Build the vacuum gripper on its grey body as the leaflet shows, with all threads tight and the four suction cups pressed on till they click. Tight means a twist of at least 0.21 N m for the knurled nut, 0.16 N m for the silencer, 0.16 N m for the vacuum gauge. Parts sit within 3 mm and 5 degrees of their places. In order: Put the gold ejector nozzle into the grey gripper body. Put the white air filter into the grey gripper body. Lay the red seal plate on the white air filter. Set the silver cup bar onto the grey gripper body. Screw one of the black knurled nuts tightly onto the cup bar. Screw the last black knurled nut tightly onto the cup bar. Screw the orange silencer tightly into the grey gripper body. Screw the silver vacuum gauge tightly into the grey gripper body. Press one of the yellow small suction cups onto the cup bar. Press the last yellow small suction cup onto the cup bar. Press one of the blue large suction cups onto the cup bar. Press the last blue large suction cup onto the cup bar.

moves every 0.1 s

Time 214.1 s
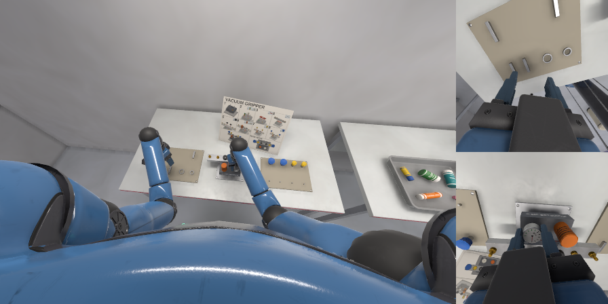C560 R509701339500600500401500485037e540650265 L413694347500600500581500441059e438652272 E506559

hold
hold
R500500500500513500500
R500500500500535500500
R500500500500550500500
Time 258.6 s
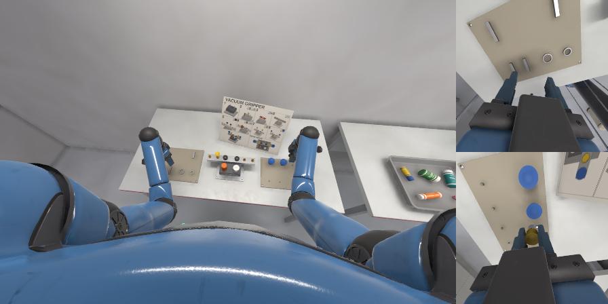C560 R589699353501600500510500599026e564646276 L413694347500600500581500441059e438652272 E506559

R447490499
R447490500
R447490500
R447490500
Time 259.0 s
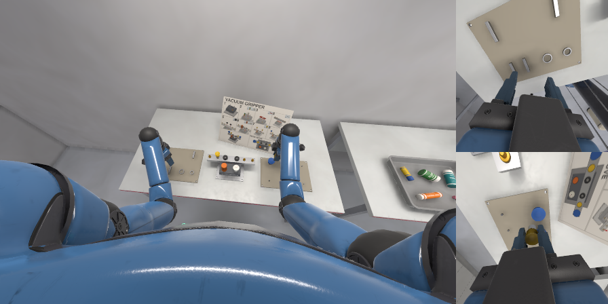C560 R563694353501600500510500599026e556648274 L413694347500600500581500441059e437652272 E506559

R447491500
R447491500
R447493499
R449496499
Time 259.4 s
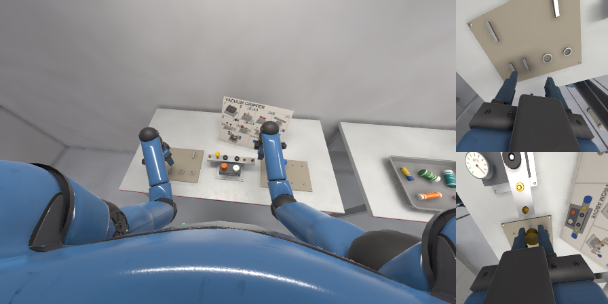C560 R543691353501600500510500599026e548647274 L413694347500600500581500441059e437652272 E506559

R455499500
R463500500
R475500500
R487501500
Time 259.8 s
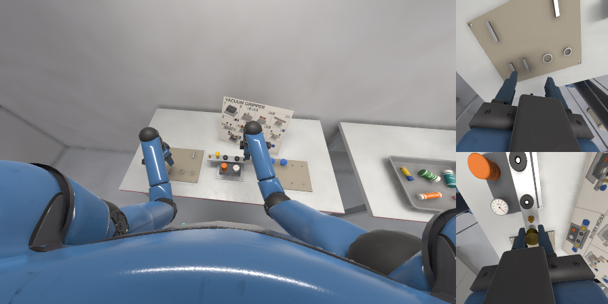C560 R524690352500600500510500599026e543646276 L413694347500600500581500441059e438652272 E506559

R494500500
R498500500
R499500500
hold
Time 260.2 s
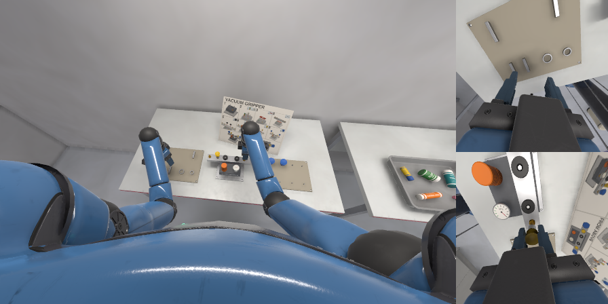C560 R521691353500600500510500599026e542646276 L413694347500600500581500441059e437652272 E506559

hold
hold
R500504500
R500509500
R500510500
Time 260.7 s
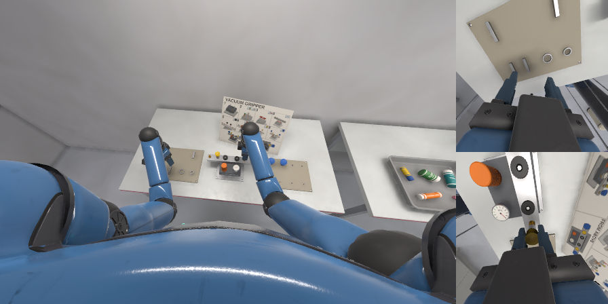C560 R522692353500600500510500599026e542646276 L413694347500600500581500441059e438652272 E506559

R500508500
R500507500
R500507499
R500504500
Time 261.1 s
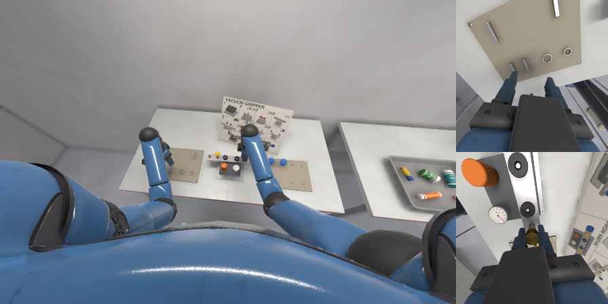C560 R522696353500600500510500599026e542646276 L413694347500600500581500441059e437652272 E506559

hold
R500501500
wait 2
R500504500
R500506500
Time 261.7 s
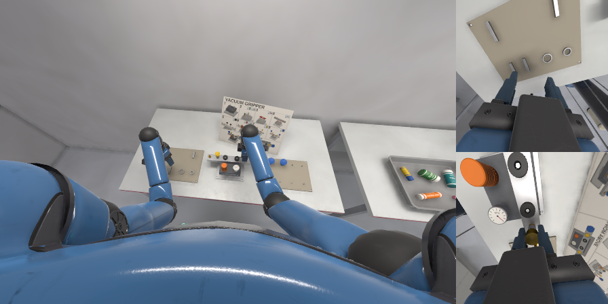C560 R522696353500600500510500599026e542646276 L413694347500600500581500441059e437652273 E506559

R500509500
R500511500
R500512500
hold
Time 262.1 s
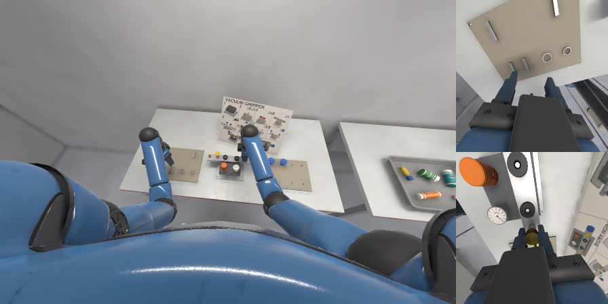C560 R522697354500600501510499599026e542646277 L413694347500600500581500441059e437652273 E506559

hold
hold
R499507500
R499503499
R499500500
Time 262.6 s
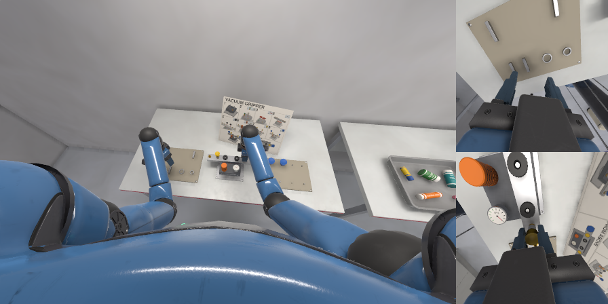C560 R521696353500600500510500599026e542646276 L413694347500600500581500441059e437652272 E506559

R499497500
hold
hold
R499497500500500500537
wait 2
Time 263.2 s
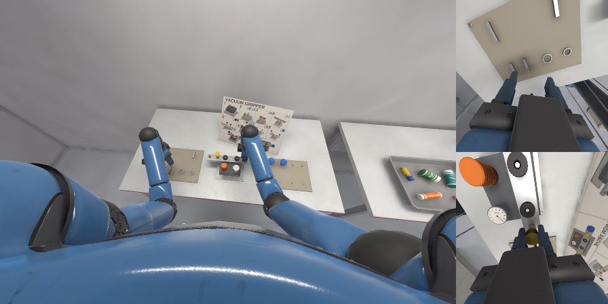C560 R521696352500600500510500599026e542646276 L413694347500600500581500441059e437652272 E506559

hold
hold
hold
R501498500
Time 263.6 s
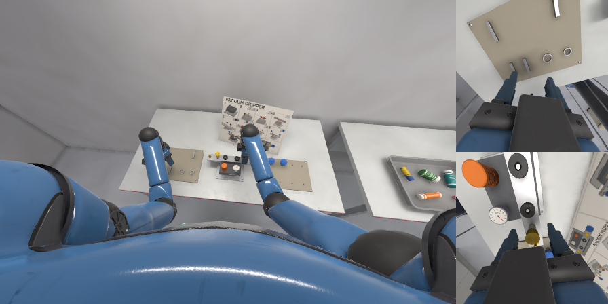C560 R521696353500600500510500599063e542646276 L413694347500600500581500441059e438652272 E506559

R500490499
R502481500
R516478501
R532481503
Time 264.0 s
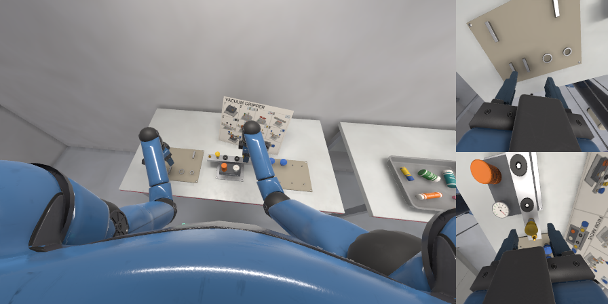C560 R523690353500600500510500599063e543646276 L413694347500600500581500441059e437652272 E506559

R543493505
R549505506
R549515505
R546522505
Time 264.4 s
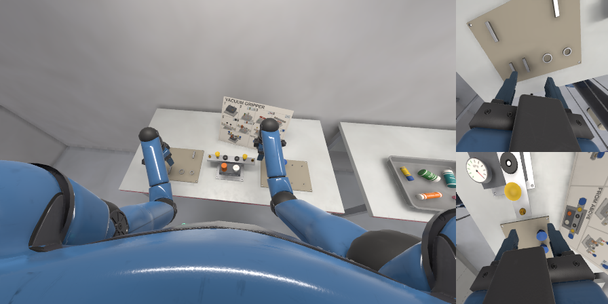C560 R544690355500600500510500599063e550646277 L413694347500600500581500441059e437652272 E506559

R541529505
R536532504
R530530503
R524525503
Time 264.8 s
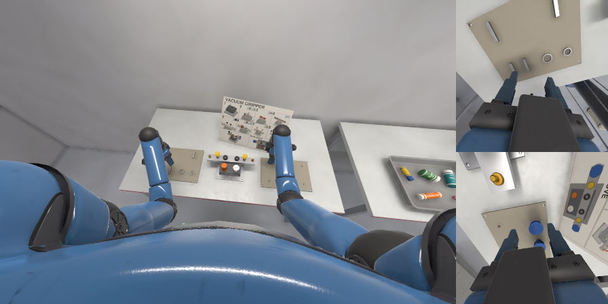C560 R559702357500600500510500599063e555646277 L413694347500600500581500441059e437652272 E506559

R515517502
R508509501
R504504500
hold
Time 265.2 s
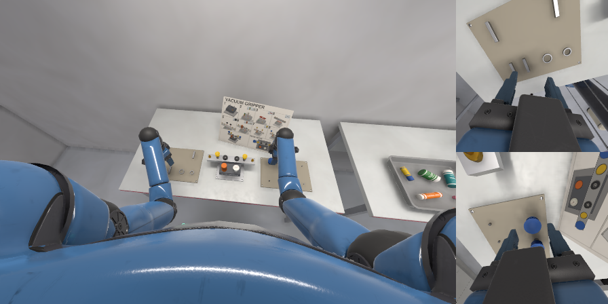C560 R565708358500600500510500599063e557646278 L413694347500600500581500441059e437652272 E506559

R500500500
hold
hold
R501509500
R501517500
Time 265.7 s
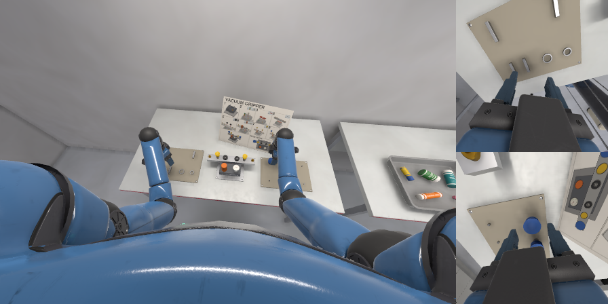C560 R566710358500600500510500599063e557646278 L413694347500600500581500441059e437652272 E506559

R501522500
R500522500
R500517499
R500510500
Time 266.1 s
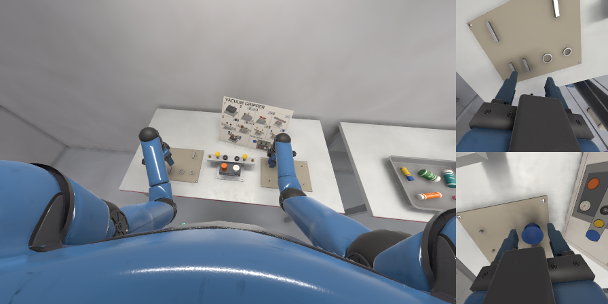C560 R566719358500600500510500599063e557645280 L413694347500600500581500441059e437652272 E506559

R500505500
hold
R500500500
hold
R500500500
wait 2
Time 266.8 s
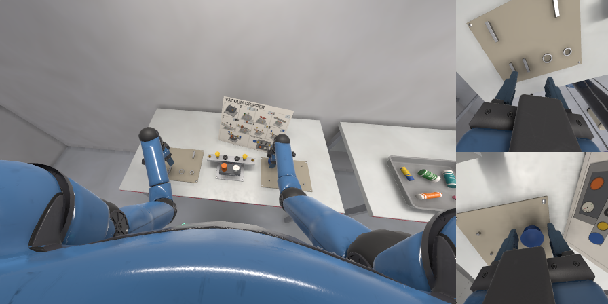C560 R566721358500600500510500599063e557645280 L413694347500600500581500441059e437652272 E506559

R500500500500500500460
R500500500500500500460
R500499500500500500460
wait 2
R500500499500500500460
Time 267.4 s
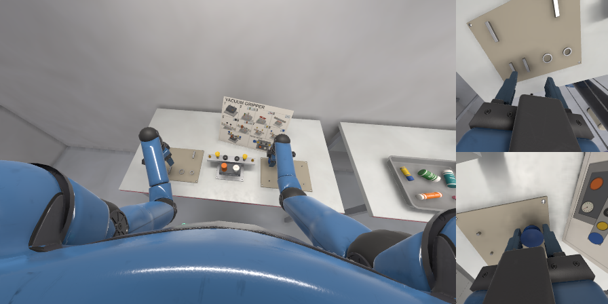C560 R566720358500600500510500599041e557645280 L413694347500600500581500441059e437652272 E506559

R500500499500500500490
R500500500500500500490
R500500500500500500490
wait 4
R500489500
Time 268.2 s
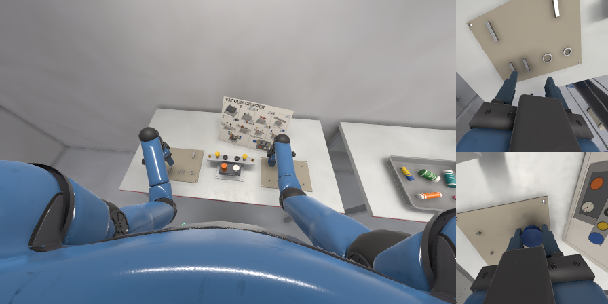C560 R566720358500600500510500599040e557645280 L413694347500600500581500441059e437652272 E506559

R499477500
R497465500
R492458499
R478459499
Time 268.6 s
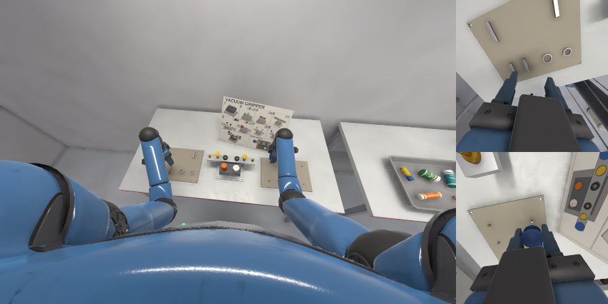C560 R564706358500600501510499599040e556646278 L413694347500600500581500441059e437652272 E506559

R465465499
R457469500
R455470501
R454472501
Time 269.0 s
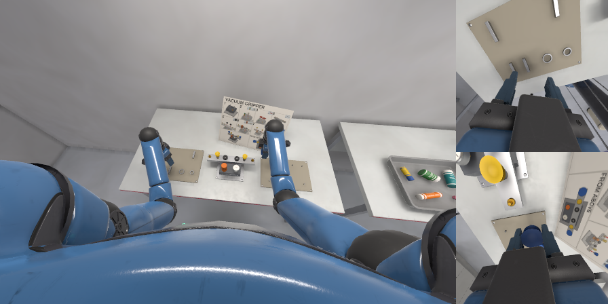C560 R547692358501600500510499599040e550645279 L413694347500600500581500441059e437652272 E506559

R453475500
R451482499
R449489499
R447495499
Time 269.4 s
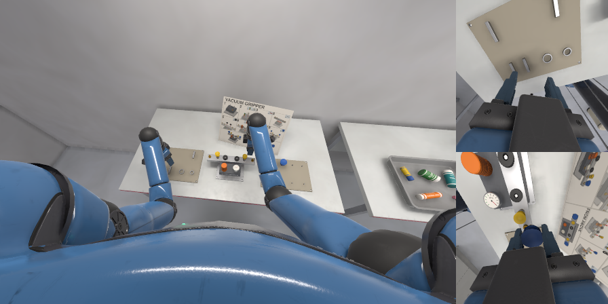C560 R525684358501600500510500599040e542643282 L413694347500600500581500441059e437652272 E506559

R446498500
R447500500
R447500500
R447499500
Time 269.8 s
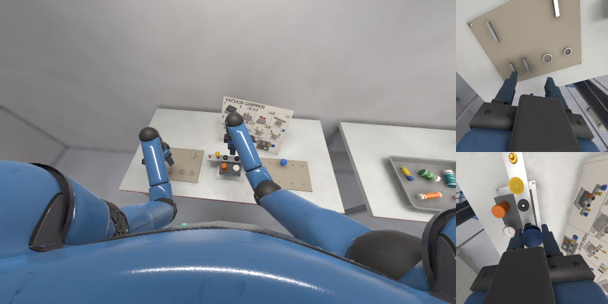C560 R502684358501600500510500599040e532639285 L413694347500600500581500441059e438652272 E506559

R447499500
R447500500
R449501500
R459508500
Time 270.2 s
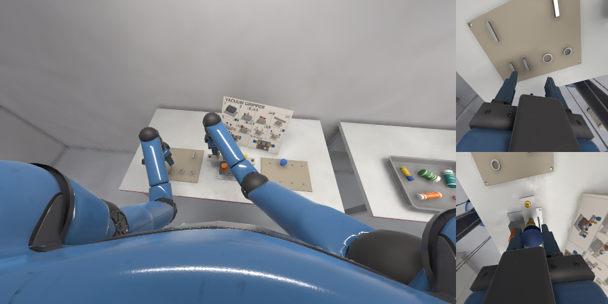C560 R478684358501600500510500599040e520631290 L413694347500600500581500441059e437652272 E506559

R472515499
R486515500
R496511500
R501506500
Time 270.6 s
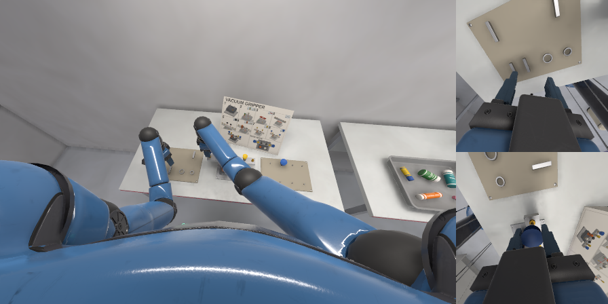C560 R471690358500600500510500599040e515627292 L413694347500600500581500441059e438652272 E506559

hold
hold
R500500500
hold
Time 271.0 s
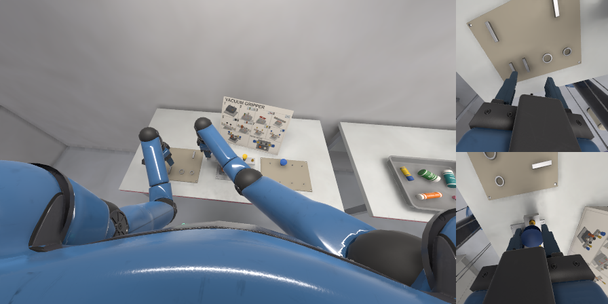C560 R471691358500600500510500599040e515627292 L413694347500600500581500441059e437652272 E506559

R500500500
hold
hold
R501504500
R501509500
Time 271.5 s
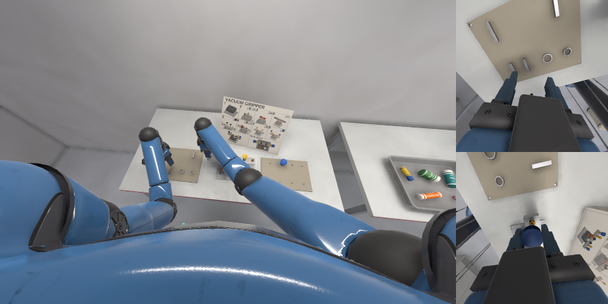C560 R471691358500600500510500599040e515627292 L413694347500600500581500441059e437652272 E506559

R501509500
R500508500
R500508500
R500507500
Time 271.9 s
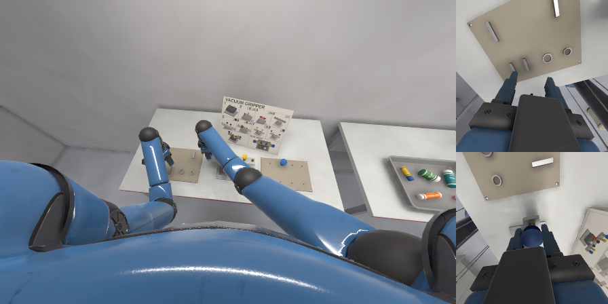C560 R471696358500600500510500599040e515627292 L413694347500600500581500441059e438652272 E506559

R500504499
hold
hold
hold
R500504500
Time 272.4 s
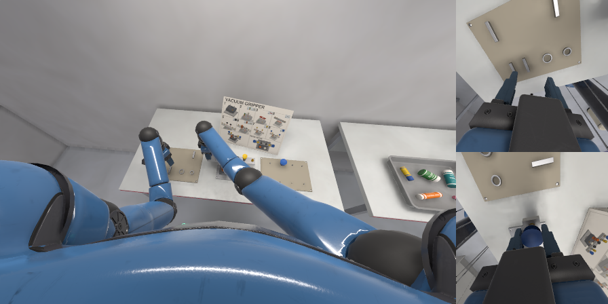C560 R471696358500600500510500599040e515627292 L413694347500600500581500441059e437652272 E506559

R500506500
R500509500
R500511500
R500512499
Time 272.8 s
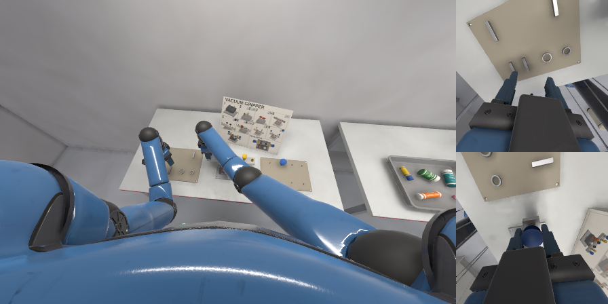C560 R470696359500600501510499599040e514626294 L413693347500600500581501441059e437652273 E506559

hold
hold
hold
R500507499
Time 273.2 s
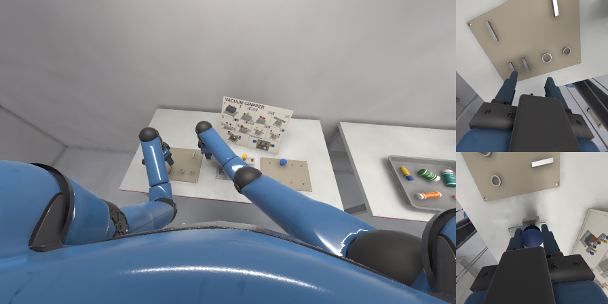C560 R470697359500600501510499599040e514626293 L413694347500600500581500441059e437652273 E506559

R500503499
R500500499
R500497499
hold
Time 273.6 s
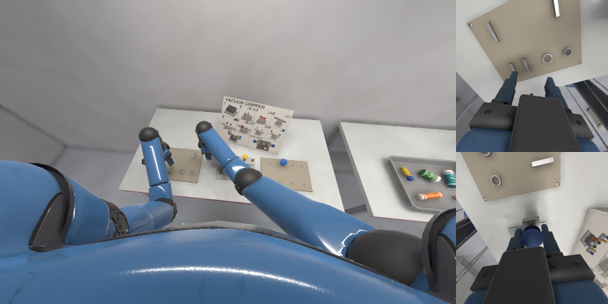C560 R471696358500600500510500599040e516627291 L413694346500600500581500441059e438652272 E506559

hold
R499497500500500500523
hold
hold
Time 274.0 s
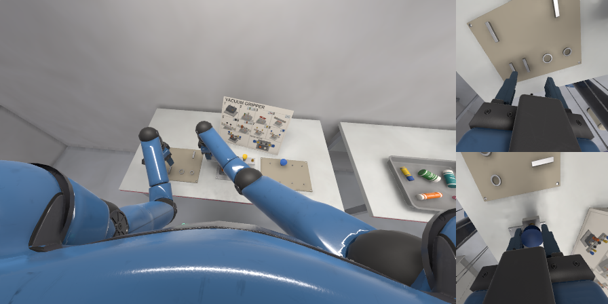C560 R471696358500600500510500599040e515627292 L413694347500600500581500441059e437652272 E506559

hold
hold
hold
R501498499
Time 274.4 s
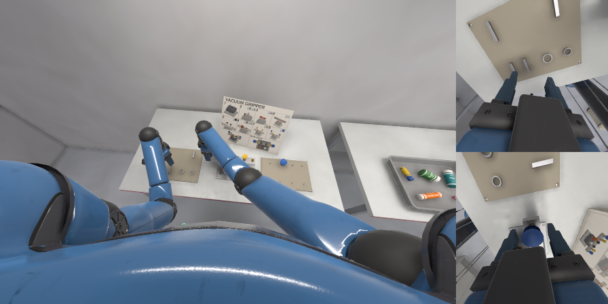C560 R471696358500600500510500599063e515627292 L413694347500600500581500441059e438652272 E506559

R501489499
R504479500
R519477500
R536482499
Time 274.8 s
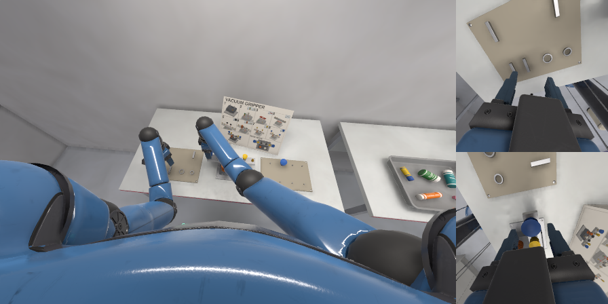C560 R474688358500600501510499599063e518630290 L414694347500600500581500441059e438652272 E506559

R548491498
R555498499
R557502499
R556502499
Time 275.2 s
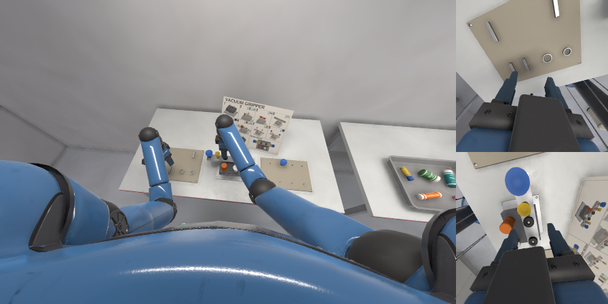C560 R497686358500600501510500599063e530638285 L413694347500600500581500441059e437652272 E506559

R555502499
R555502499
R555501498
R555501499
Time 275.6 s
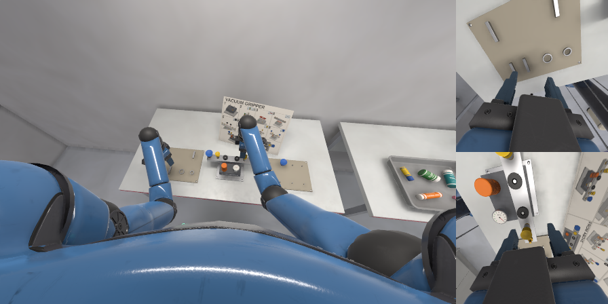C560 R521687357500600500510500599063e541644281 L413694347500600500581500441059e438652272 E506559

R555504499
R554508499
R553514499
R551519499
